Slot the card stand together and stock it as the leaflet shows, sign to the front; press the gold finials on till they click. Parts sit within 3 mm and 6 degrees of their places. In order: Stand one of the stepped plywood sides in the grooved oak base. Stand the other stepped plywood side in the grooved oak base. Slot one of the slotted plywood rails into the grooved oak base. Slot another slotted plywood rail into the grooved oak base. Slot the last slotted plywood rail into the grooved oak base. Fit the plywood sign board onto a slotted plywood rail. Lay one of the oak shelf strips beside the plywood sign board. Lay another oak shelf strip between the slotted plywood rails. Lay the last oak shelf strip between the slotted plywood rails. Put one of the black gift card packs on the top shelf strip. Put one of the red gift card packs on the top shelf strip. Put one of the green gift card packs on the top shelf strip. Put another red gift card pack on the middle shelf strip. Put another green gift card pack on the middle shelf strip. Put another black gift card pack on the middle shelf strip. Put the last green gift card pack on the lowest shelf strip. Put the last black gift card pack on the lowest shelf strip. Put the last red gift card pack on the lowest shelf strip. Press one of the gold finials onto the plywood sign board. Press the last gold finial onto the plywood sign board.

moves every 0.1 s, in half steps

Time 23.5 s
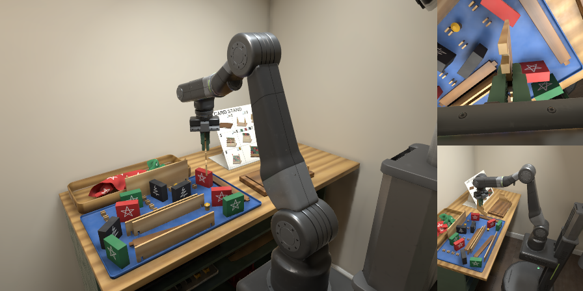C521 R489604509499600501600501509006e521510429

R630522538501462498500
R629526537501462498500
R627532536500462500500
R624540537500462500500
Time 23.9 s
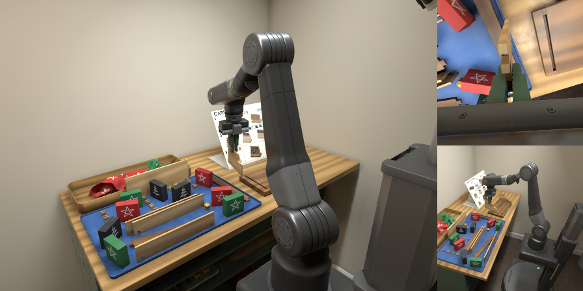C521 R517611517499600500593501537006e531510434

R614554535501466498500
R597566528501472498500
R567564518501480498500
R535554509501490498500
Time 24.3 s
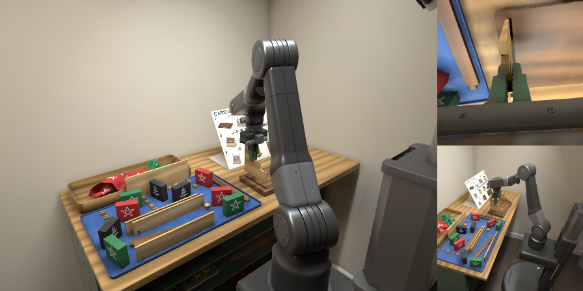C521 R535625523499600500585501553006e536514444

R511534502501496498500
R503512499
hold
R499498497
